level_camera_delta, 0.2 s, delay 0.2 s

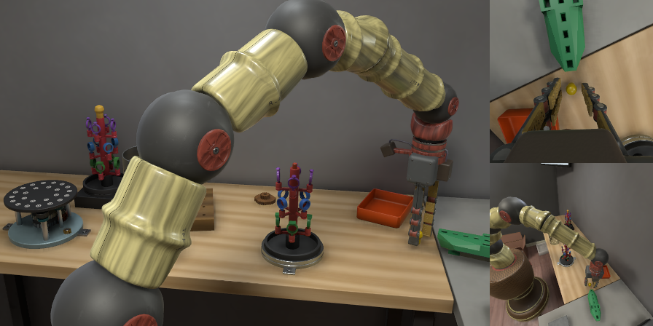R 358 577 1030, 0 100 0, -52 0 -85, 40. Base. Camera 606, 0 38 92, 100 0 0

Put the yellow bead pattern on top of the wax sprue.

R500500500500500500472 B500500500
